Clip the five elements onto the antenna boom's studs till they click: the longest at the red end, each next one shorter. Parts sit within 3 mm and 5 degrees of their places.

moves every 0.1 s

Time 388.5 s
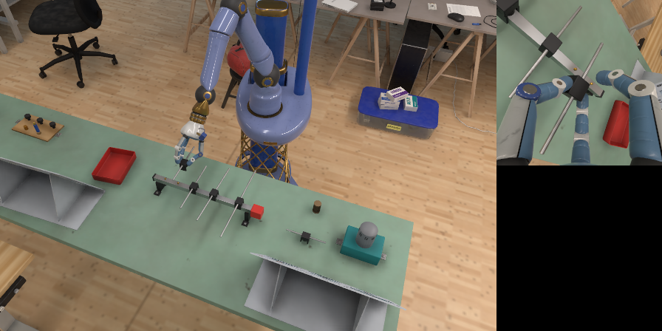C548 R442778505468574440405476521032t500481647i529517647m486514651e487673595

R502504499
hold
hold
hold
hold
R495502492500501501500
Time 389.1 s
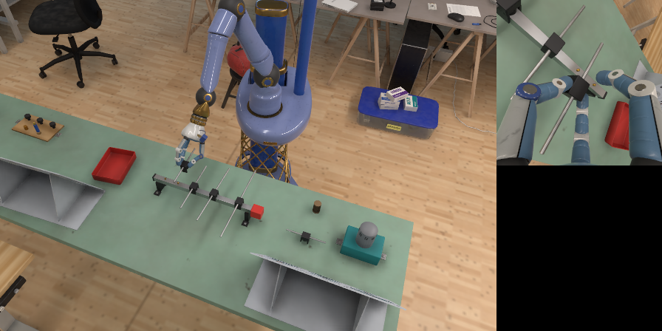C548 R442779505468574441405476521032t500481647i529517647m486514651e486674594

R489506483500502502500
R487509477500502503500
R487511478500502503500
R490515485500502502500
R495520492
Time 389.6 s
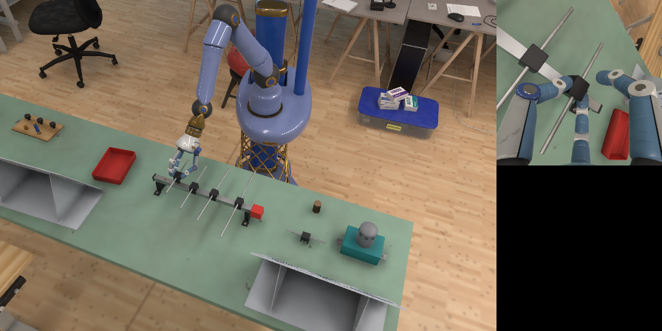C548 R436785495464573442407472524032t500481647i529517647m486514651e480679583

R498518497
R499513499
R500506500
R500503500
hold
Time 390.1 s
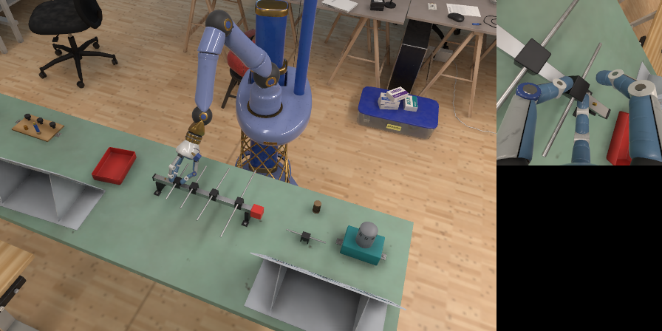C548 R436791495463573442407472524032t500482646i529517647m486515651e475683582

hold
Rt500498501i491495500
Rt500497501i491495503
Ri491495502
Rt500501499i490494501
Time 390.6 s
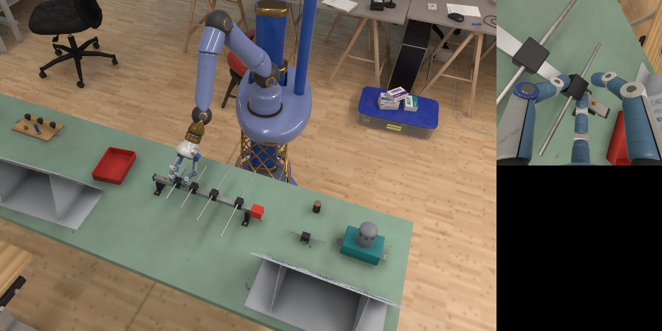C548 R435791495463573442407472524028t500477648i522513649m488512651e475682582

Rt500505498i487493498
Rt500509496i489494497
Rt500512495
hold
Rt500505499i492495497
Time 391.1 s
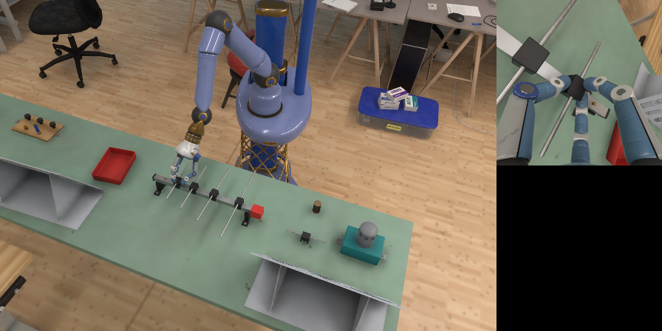C548 R435791495463573442407472524020t500479647i512508648m487512651e475683582

Rt500507499i489491495
Rt500508499i487489493
Rt500511497i485488491
R502502499t500513495i484486489
R502507501t500515493i484486488
